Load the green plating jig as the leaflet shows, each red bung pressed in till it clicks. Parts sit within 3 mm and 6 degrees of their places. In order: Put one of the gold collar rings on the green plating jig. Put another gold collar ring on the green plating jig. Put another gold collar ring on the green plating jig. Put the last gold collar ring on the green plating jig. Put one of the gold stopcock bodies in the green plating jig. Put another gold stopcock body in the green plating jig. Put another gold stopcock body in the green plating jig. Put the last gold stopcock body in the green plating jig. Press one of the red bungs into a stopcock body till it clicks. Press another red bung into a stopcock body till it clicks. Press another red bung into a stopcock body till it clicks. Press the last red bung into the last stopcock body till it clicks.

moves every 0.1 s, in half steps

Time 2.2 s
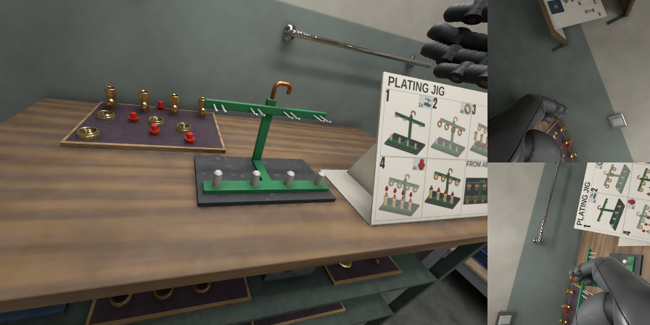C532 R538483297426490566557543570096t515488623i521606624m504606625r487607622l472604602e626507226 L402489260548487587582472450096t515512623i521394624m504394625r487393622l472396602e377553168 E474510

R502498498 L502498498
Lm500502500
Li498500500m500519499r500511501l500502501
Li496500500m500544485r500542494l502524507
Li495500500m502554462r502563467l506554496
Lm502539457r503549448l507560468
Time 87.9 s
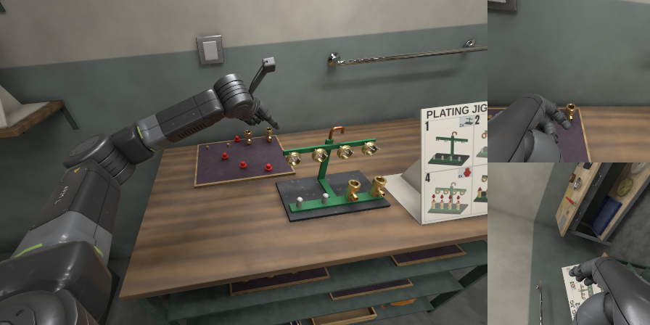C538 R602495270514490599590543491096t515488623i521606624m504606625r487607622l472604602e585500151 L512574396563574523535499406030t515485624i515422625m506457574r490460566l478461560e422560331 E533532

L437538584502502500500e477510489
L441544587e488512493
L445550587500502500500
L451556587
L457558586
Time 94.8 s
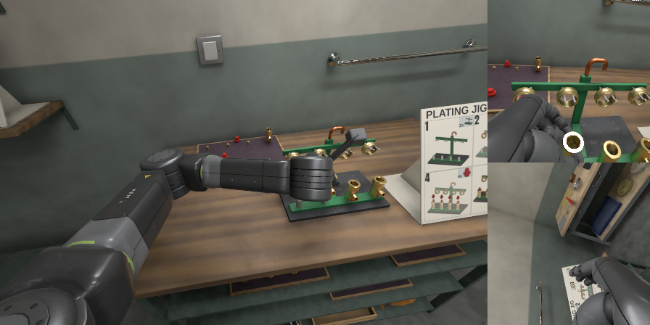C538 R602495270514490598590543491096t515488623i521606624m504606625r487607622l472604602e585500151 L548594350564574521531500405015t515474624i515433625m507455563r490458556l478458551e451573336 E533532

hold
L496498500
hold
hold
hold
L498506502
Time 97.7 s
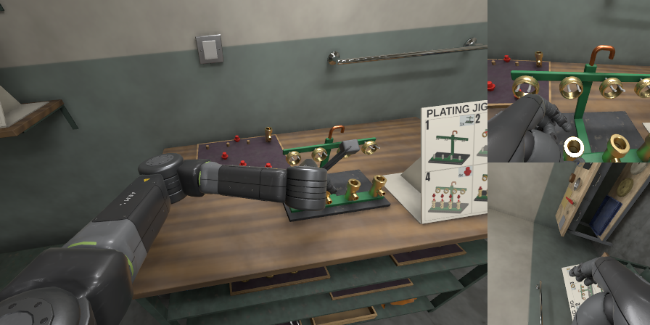C538 R602495270514490598590543491096t515488623i521606624m504606625r487607622l472604602e585500151 L546599350564574521532500405025t515481624i515426625m507456569r490460562l478460555e448576335 E533532

L403518482500494498500m499501505r500500502l500500503e407502484
L395528488502494496500t500501500r500500502l500500502e397504476
L403526518502494496500r500500502e396500470
L419520553502494496500r500500502e408490468
L441508587500494496500r500500502
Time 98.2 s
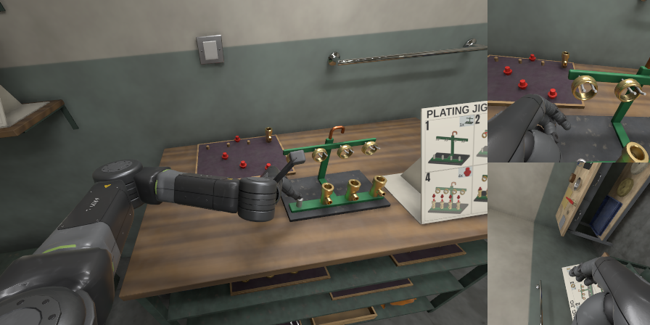C538 R602495270514490599590543492096t515488623i521606624m504606625r487607622l472604602e585500151 L525604351565572525536500407030t515484624i515422625m506457574r490460564l478460559e424575330 E533532

L458502602500494498500l501501501
L474496609502494498500
L481492611502494498500
L487490611502496496500e506488506
L489486612502496496500
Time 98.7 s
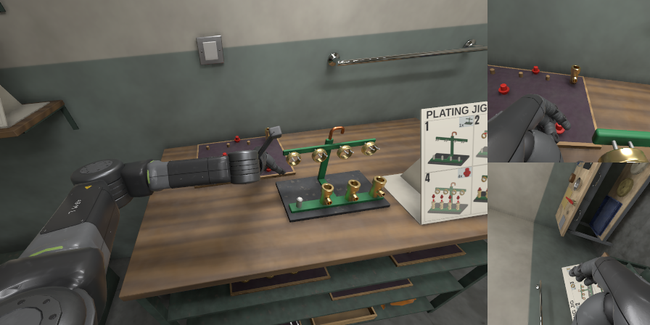C538 R602495270514490599590543491096t515488623i521606624m504606625r487607622l472604602e585500151 L517604377565570529540500409030t515484624i515422625m506457574r490460566l479461560e419573329 E533532

L491486612502496498500
L491488612502494498500
L491488612502494498500
L491488612502494496500e543492519
L491488610
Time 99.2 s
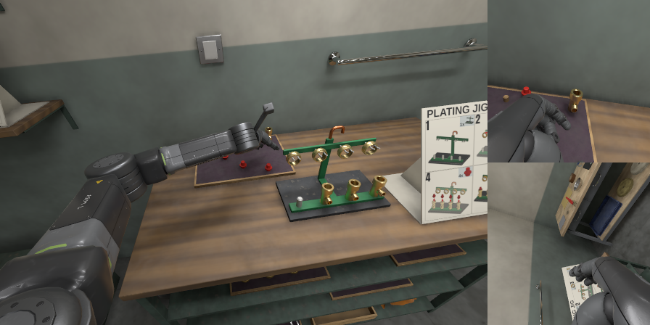C538 R602495270514490598590543491096t515488623i521606624m504606625r487607622l472604602e585500151 L515601408566568532544500410030t515484624i515422625m506457574r490460566l479461560e426571332 E533532

L492486610502496498500
L492488610502494498500
L494486606502494496500
L497496582
L499504554502496498500
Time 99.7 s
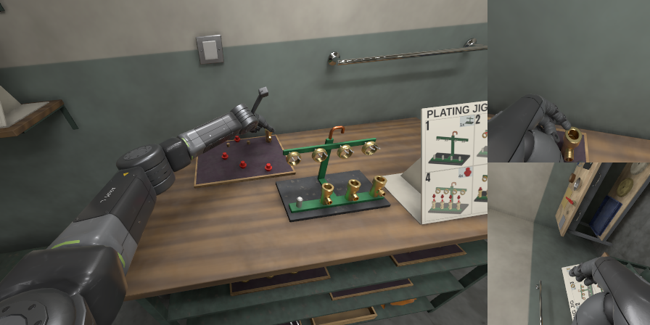C538 R602495270514490599590543491096t515488623i521606624m504606625r487607622l472604602e585500151 L514599434567566535547499412030t515484624i515422625m506457574r490460566l479461560e442570335 E533532

L500508526
hold
hold
hold
hold
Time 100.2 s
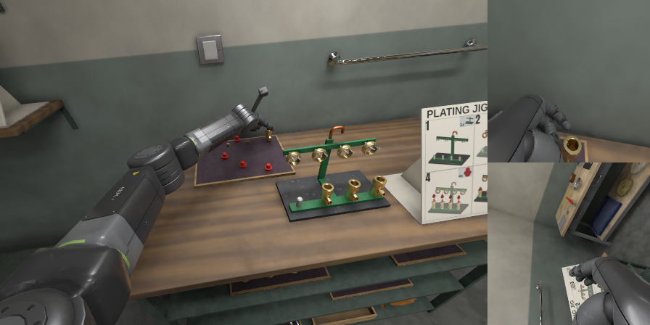C538 R602495270514490599590543491096t515488623i521606624m504606625r487607622l472604602e585500151 L514601438566566536548500412030t515484624i515422625m506457574r490460566l479461560e446570336 E533532

hold
hold
L502498498
hold
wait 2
L502506506
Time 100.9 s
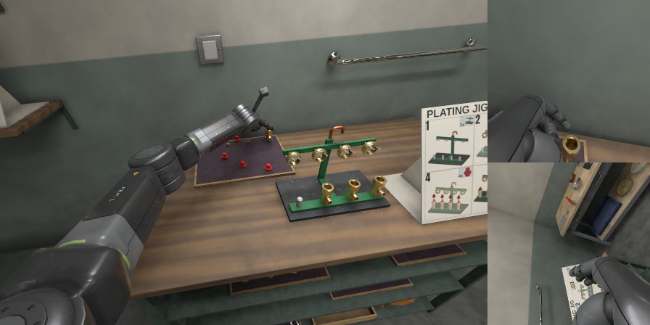C538 R602495270514490599590543491096t515488623i521606624m504606625r487607622l472604602e585500151 L514601438566566536548500412030t515484624i515422625m506457574r490460566l479461560e446570336 E533532

L501516514
L501522514
L500520508t500497500i500503500
L500518502t500495500i500505500
L498516500t500495500i500505500
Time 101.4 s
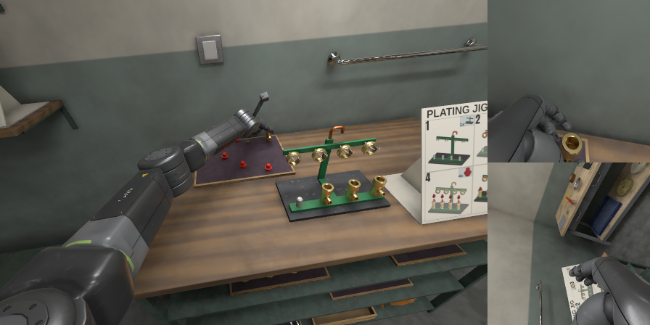C538 R602495270514490599590543491096t515488623i521606624m504606625r487607622l472604602e585500151 L515606440566566536548500412025t515481624i515425625m506457574r490460566l479461560e451572335 E533532

Lt500496500i500505500
L500502498t500496500i500505500
Lt500496500i500505500
Lt500496500i500505500
Lt500496500i500505500
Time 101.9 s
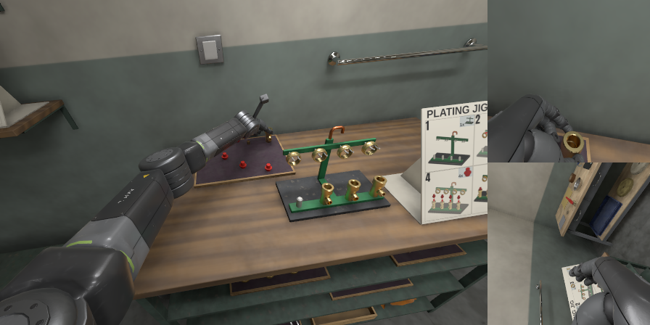C538 R602495270514490599590543491096t515488623i521606624m504606625r487607622l472604602e585500151 L515607440566566536548500412017t515476624i515431626m506457574r490460566l479461560e451573335 E533532

Lt500496500i500506500
Lt500499500i500502500
Lt500495499i500506498r500500499l500500499
Lt500490497i501511496m500500497r500500497l500500498
Lt501487497i502514496l501500497
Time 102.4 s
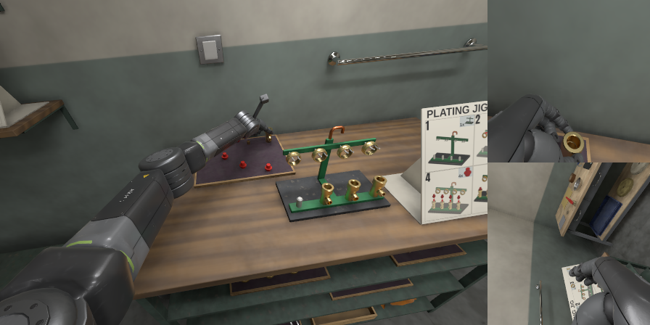C538 R602495270514490599590543491096t515488623i521606624m504606625r487607622l472604602e585500151 L515607440566566536548500412014t515474624i515434625m506457572r490460564l479461558e451573335 E533532

Li502512497m500500497r500500497
Lt501487497i502512497m500500497r500500497l501499497
Lm500500497
L498496498m500500497r500500497l500500498
Lm500500497l500500498
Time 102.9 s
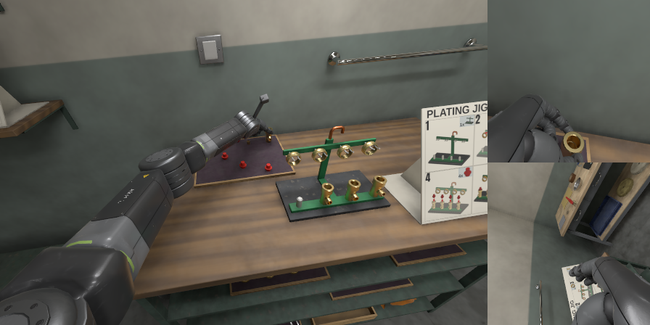C538 R602495270514490599590543491096t515488623i521606624m504606625r487607622l472604602e585500151 L515607440566566536548500412013t515474624i516434625m506456568r491460560l479461554e451573335 E533532

Lm500500497r499500497l500500498
hold
Lm500500497r500499498l500499498
hold
L498484498
L498462498t502487497m500498499r499499499l500499499e492478504
L499446484
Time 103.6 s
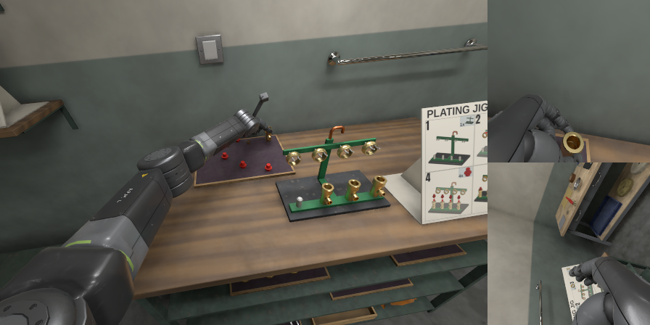C538 R602495270514490599590543491096t515488623i521606624m504606625r487607622l472604602e585500150 L515605440566566536548500412014t514474624i515434625m506456563r490459557l479459551e450571335 E533532

L498446458
L496462426r500498499
L496474402
L495484387e411500479
L495488381e419498477
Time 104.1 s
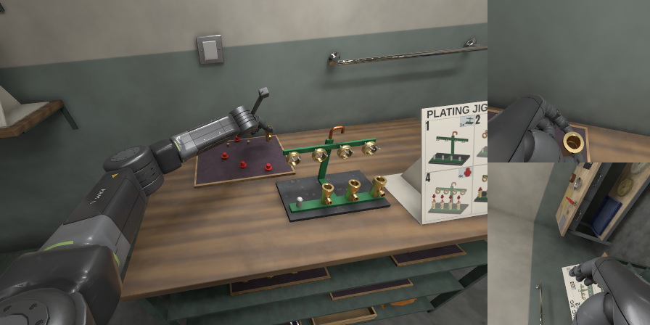C538 R602495270514490599590543491096t515488623i521606624m504606625r487607622l472604602e585500151 L513597425566566537549500413014t515474624i515434625m506455562r490457556l478458551e432570334 E533532

L497488382e431496476
L497490380e441498476
L497488382e449496477
L497490382e457496479
L499488382
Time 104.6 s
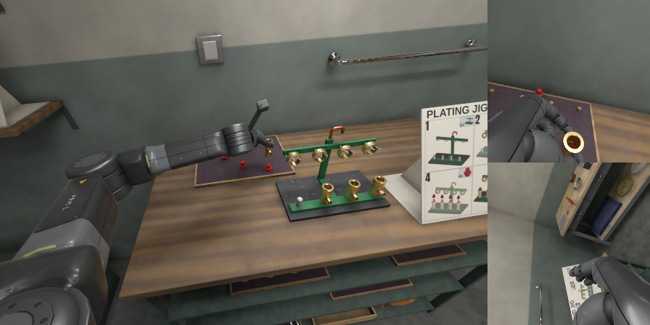C538 R602495270514490599590543491096t515488623i521606624m504606625r487607622l472604602e585500151 L511594394566565537549500413014t515474624i515434625m506455562r490457556l478458551e418569329 E533532

L503490382
L507490384
L513490385
L525492389e519502511
L540492392e545506523
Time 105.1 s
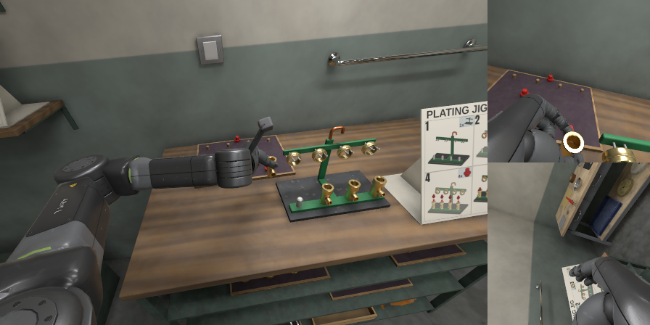C538 R602495270514490599590543491096t515488623i521606624m504606625r487607622l472604602e585500151 L511592369566565537549500413014t515474624i515434625m506455562r490457556l478458551e415569327 E533532

L560492403e576512535
L577494418e602518538
L578502440
L564510468
L539514488
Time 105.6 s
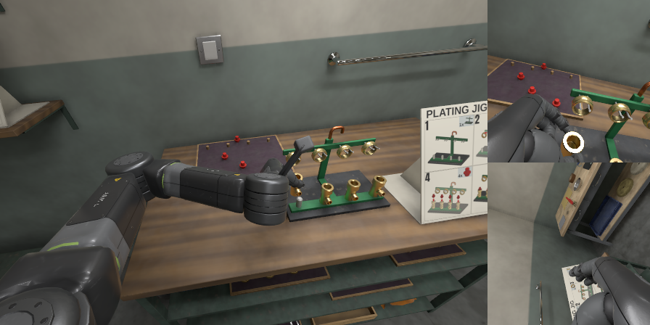C538 R602495270514490598590543491096t515488623i521606624m504606625r487607622l472604602e585500151 L526592348566566536548500412014t515474624i515434625m506455562r490457556l478458551e435573334 E533532

L516506497
hold
hold
L500498500
hold
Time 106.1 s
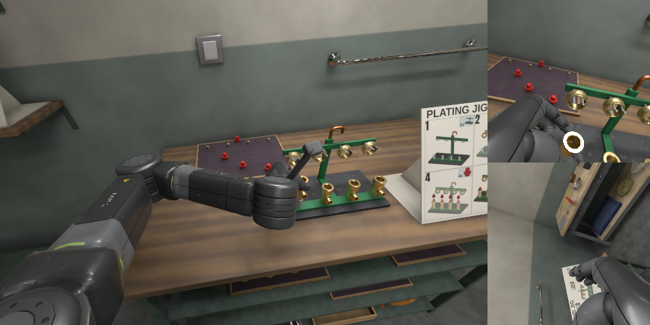C538 R602495270514490598590543491096t515488623i521606624m504606625r487607622l472604602e585500151 L529593347566566536548500412014t515474624i515434625m506455562r490457556l478458551e438574334 E533532

L502506500
L502514502
L502520502
L500522500
L498526498
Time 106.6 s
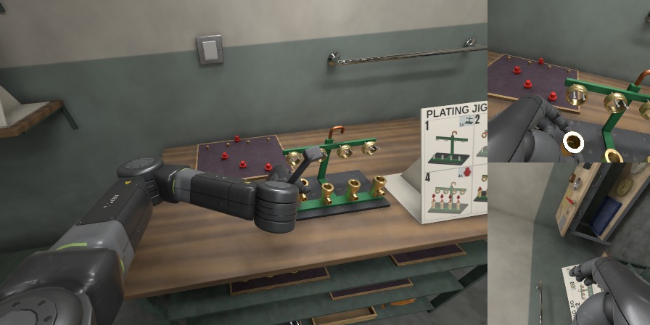C538 R602495270514490598590543491096t515488623i521606624m504606625r487607622l472604602e585500151 L529597347566566536548500412014t515474624i515434625m506455562r490457556l478458551e438576334 E533532

L498530500e496508498
L500532500
L500528500
L500518500
L498506500
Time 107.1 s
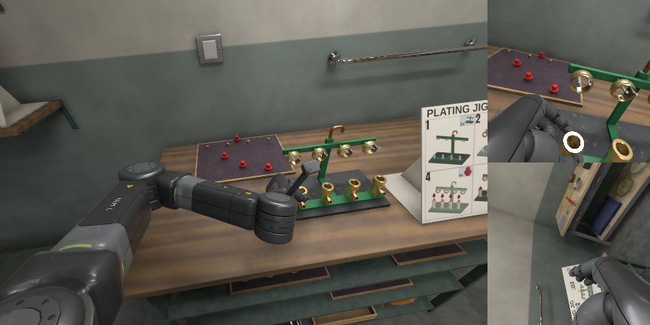C538 R602495270514490599590543491096t515488623i521606624m504606625r487607622l472604602e585500151 L529604347566566536548500412014t515474624i515434625m506455562r490457556l478458551e437579333 E533532

hold
hold
hold
L500500500t501493499i500506499
L500502500t499500500i500501500
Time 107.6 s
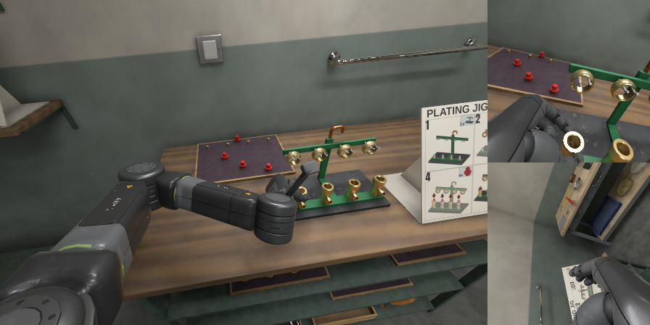C538 R602495270514490598590543491096t515488623i521606624m504606625r487607622l472604602e585500151 L529604347566566536548500412014t515473624i515434625m506455562r490457556l478458551e437579333 E533532

Lt500501500i500499500
Lt500502500i500499500
Lt500502500i500498500
Lt500503500i500498500
Lt500504500i500496500m500501504r500502504l500501503
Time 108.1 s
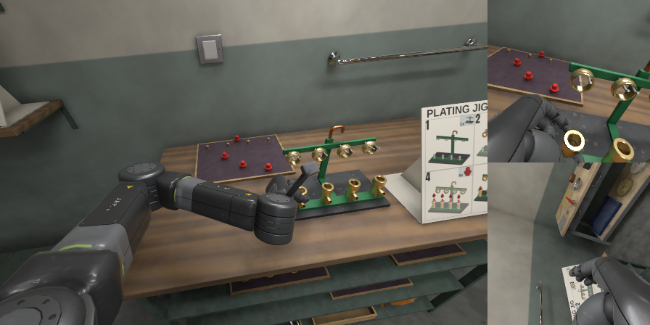C538 R602495270514490598590543491096t515488623i521606624m504606625r487607622l472604602e585500151 L529604347566566536548500412018t515476625i515431626m506454562r490457556l478458551e437579333 E533532

Lm500501506r500501504
Lm500500506r500502507l501502506
L500500502m500500506l500501503
Lm500501505r500500503
Lm500501504r500500502l500500502
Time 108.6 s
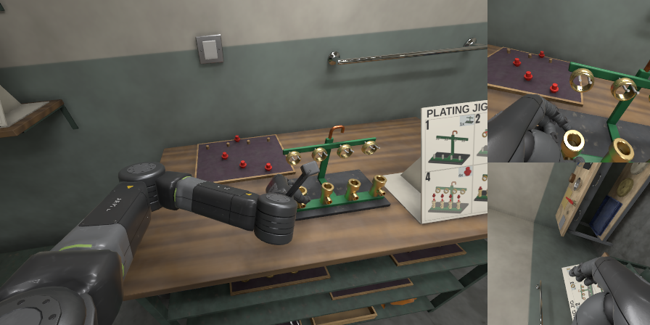C538 R602495270514490598590543491096t515488623i521606624m504606625r487607622l472604602e585500151 L529604347566566536548500412023t515479624i515427626m506456572r490459563l478461556e437579333 E533532

Lm500500502r500500502
hold
Lm500500501r500500502l501500502
L498484500t500497499i500504499
L496458502t500493499i500508499m500500499r500500499l501500500
L479448519500500502500t500498500i500503500m500500501r500501500l500500501
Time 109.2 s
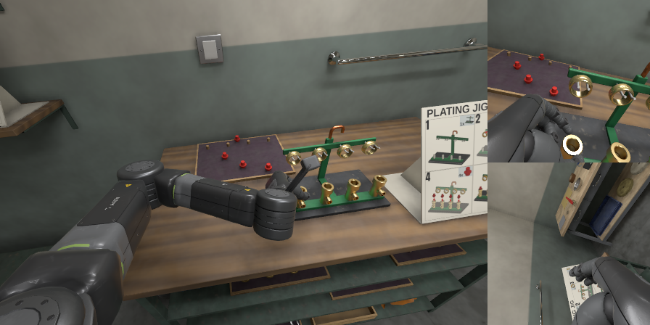C538 R602495270514490598590543491096t515488623i521606624m504606625r487607622l472604602e585500151 L529600348566566536548500412016t515475624i515432625m506456573r490459566l479461559e437578333 E533532

L447462547498500506500t500495499i500505499m500500499r500500499l500500499e436460490
L420486569496500508500t500502500i500497500m500500501r500500501l500500501e405460476
L409498581494500508500e398464468
L411512585494500508500t500503501e408476462
L417516587496500508500e424478463
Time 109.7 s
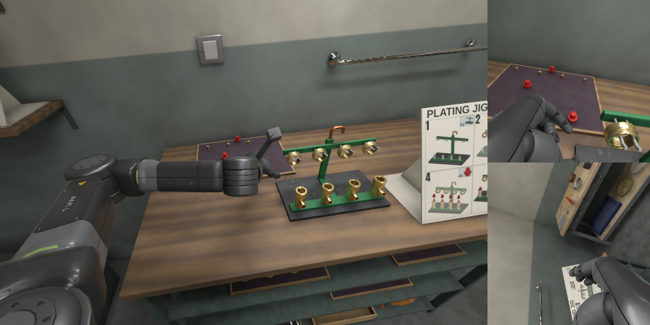C538 R602495270514490599590543491096t515488623i521606624m504606625r487607622l472604602e585500151 L511599366562571533548500412019t515477624i515430625m506457574r490460566l479461560e417570328 E533532

L421520587495500510500
L423524588495500510500
L425524590496500508500
L425524590496500508500
L438524574496500508500
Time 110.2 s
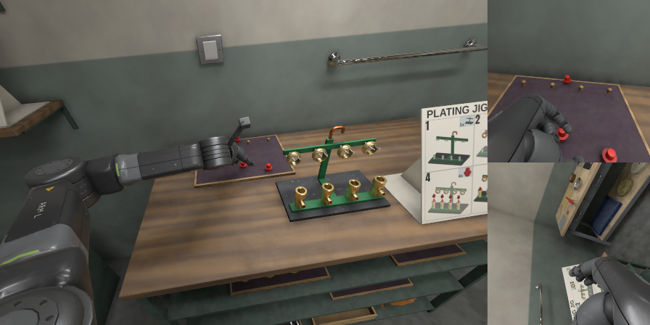C538 R602495270514490599590543491096t515488623i521606624m504606625r487607622l472604602e585500151 L494604387557576531548500412019t515477624i515429625m506457574r490460566l479461560e405567322 E533532

L455526553
L476522529
L489510511500500502500
hold
hold
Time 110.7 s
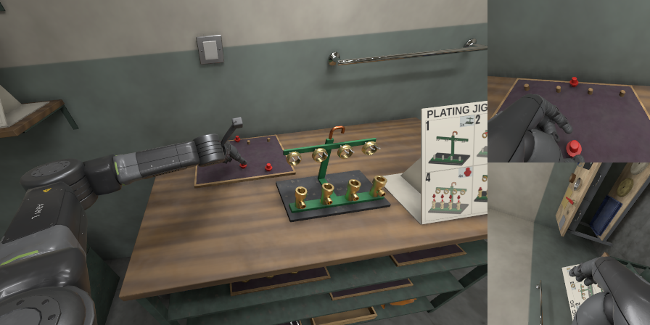C538 R602495270514490598590543491096t515488623i521606624m504606625r487607622l472604602e585500151 L488609395555578529548500412019t515477624i515429625m506457574r490460566l479461560e404567321 E533532

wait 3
L504498500
hold
L504498500
hold
hold
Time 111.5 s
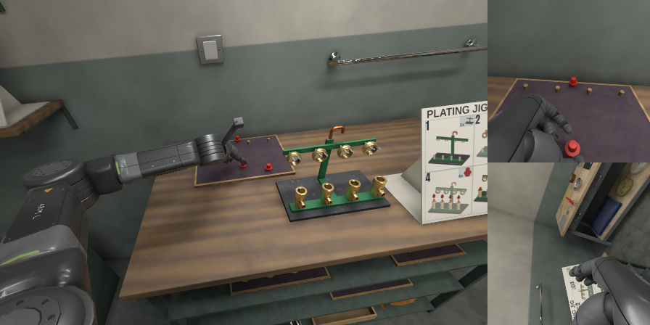C538 R602495270514490598590543491096t515488623i521606624m504606625r487607622l472604602e585500151 L488609395555578530548500412019t515477624i515429625m506457574r490460566l479461560e405567321 E533532

hold
L500508508
L501518514e508500506
L501524514
L502520508t500496500i500502500
L500520502t500494500i500504500
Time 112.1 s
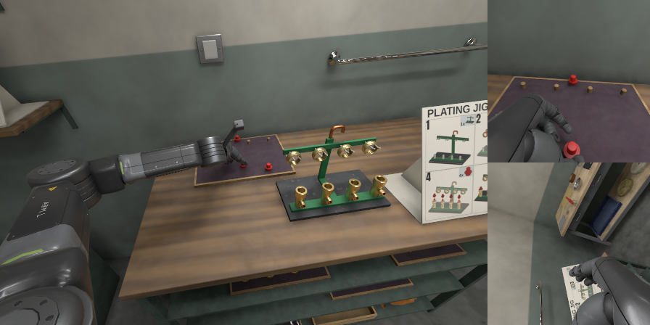C538 R602494270514490599590543491096t515488623i521606624m504606625r487607622l472604602e585500151 L488612397555578529548500412018t515476624i515430625m506457574r490460566l479461560e406568322 E533532

L500518500
Lt500495500i500504500
L502502498t500496500i500504500
Lt500496500i500504500
Lt500496500i500504500
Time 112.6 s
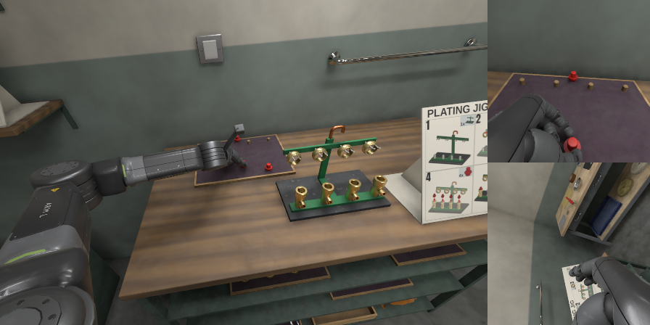C538 R602494270514490598590543491096t515488623i521606624m504606625r487607622l472604602e585500151 L488615397555578530548500412007t515468624i516436625m506457574r490460566l479461560e406569322 E533532

L500498500t500496500i500504500
Lt500496500i500504500
Lt499500500
Lt500496498i500504498m500500499r500500499l500500499
Lt500490497i501509497m500500497r500500497l500500497
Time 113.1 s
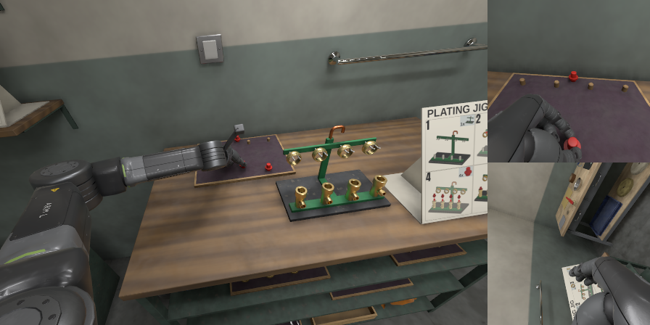C538 R602494270514490599590543491096t515488623i521606624m504606625r487607622l472604602e585500151 L488615397555578530548500412003t515466625i516439625m506457574r490460566l479461560e406569322 E533532

Lt501486495i502511496l501500497
Lt501487496m500500497r500500497
L502486498i502512496m500500497r500500497l501499497
L502462496m500500497r500500497
L511442481m500500497r500500497l500500498
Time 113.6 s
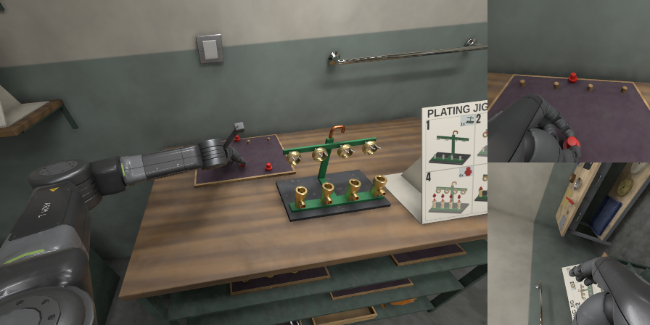C538 R602494270514490599590543491096t515488623i521606624m504606625r487607622l472604602e585500151 L488612397555578530548500412001t515464624i516440625m506456569r490460561l479460555e406568322 E533532

L525440451m500500497r500500497l500500498
L541450422500500502500
L550456405500500504500m500500497r500499497l500499498
L554460399e521490515
L556464397m500500497l500499498
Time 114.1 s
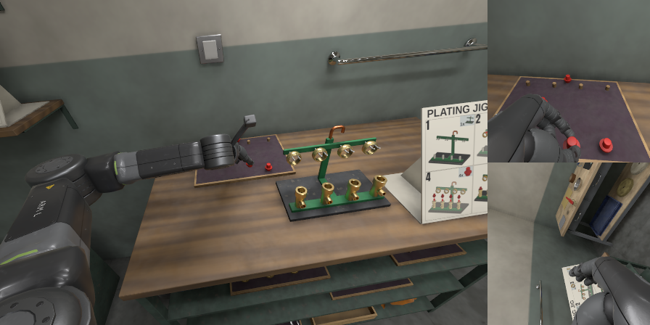C538 R602494270514490598590543491096t515488623i521606624m504606625r487607622l472604602e585500151 L497600379553579530548501412001t515464624i516440625m507456565r490459557l479459552e407566323 E533532

L560464399500502504500t502489496m500499498r499499499
L568468406
L583468417498502506500e589502549
L596474430498502506500r500498499e613498553
L609476446498502506500e631496550
